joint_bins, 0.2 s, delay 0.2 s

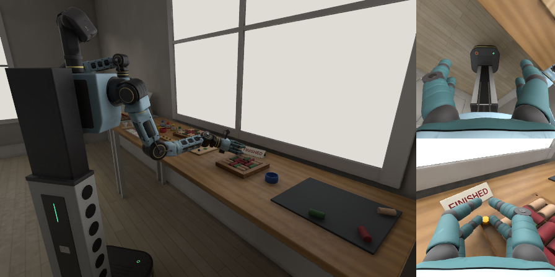R joints 10 5 37 82 -58 -38 150, 456 -659 858, 33 -89 -31, -94 -35 1, 10, tips 19 -13 131, 19 13 131, -19 13 131, -19 -13 131. L joints 105 17 -81 102 -73 100 -2, 369 -9 1122, 0 0 -100, 0 -100 0, 112, tips 19 66 131, 19 -66 131, -19 -66 131, -19 66 131. Torso joints 718. Base. Camera -737 -724 1283, 93 20 -29, 21 -98 0

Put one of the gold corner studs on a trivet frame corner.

128 128 128 128 128 128 128 31 128 126 128 128 131 128 128 131 128 128 126 128 128 128 128 128 128 128 128 255 128 128 128 128 128 128 128 128 128 128 128 128 128 128 128 128
